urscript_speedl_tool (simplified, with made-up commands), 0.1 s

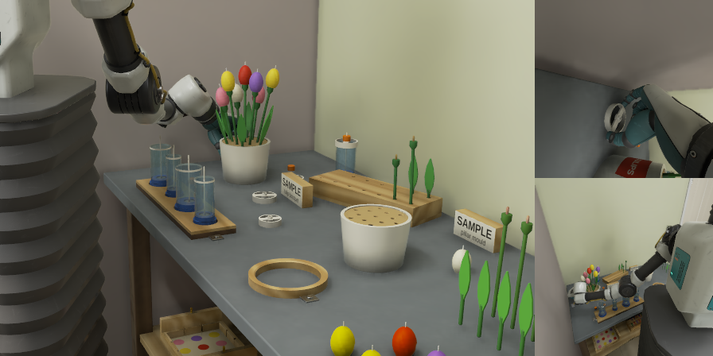R -72 504 1861, 49 87 -12, 23 1 97, 34, tips 24 9 125, 21 79 125, 6 37 68, -10 34 64, -20 35 58. Base. Camera 523, 0 29 96, 100 -1 0

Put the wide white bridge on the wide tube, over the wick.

speedl(in_tool([-0.016, 0.005, -0.030, 0.00, 0.00, 0.00]), a=5)
rq_move(203)
set_thumb([0.000, 0.000, 0.000])
set_index([0.000, 0.000, 0.000])
set_middle([0.000, 0.000, 0.000])
set_ring([0.000, 0.000, 0.000])
set_little([0.000, 0.000, 0.000])
set_base([0.000, 0.000, 0.00])
